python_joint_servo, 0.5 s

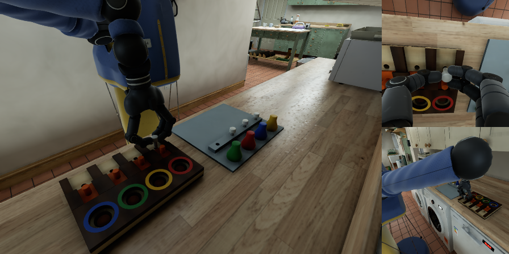R joints 123 56 -122 120 -71 11 58, 674 -336 965, 8 8 -99, -5 100 8, 9, tips 0 -17 158, 15 14 160, -15 15 160. Torso joints 631. Camera 1090 -551 1310, -63 55 -54, 65 76 1
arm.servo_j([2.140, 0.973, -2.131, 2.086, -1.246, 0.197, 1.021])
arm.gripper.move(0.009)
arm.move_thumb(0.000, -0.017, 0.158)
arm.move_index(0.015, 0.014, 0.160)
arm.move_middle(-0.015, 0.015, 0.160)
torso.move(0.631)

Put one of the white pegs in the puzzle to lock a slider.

arm.servo_j([2.119, 0.975, -2.133, 2.086, -1.234, 0.177, 1.019])
arm.gripper.move(0.000)
arm.move_thumb(0.000, -0.012, 0.156)
arm.move_index(0.015, 0.009, 0.158)
arm.move_middle(-0.015, 0.010, 0.158)
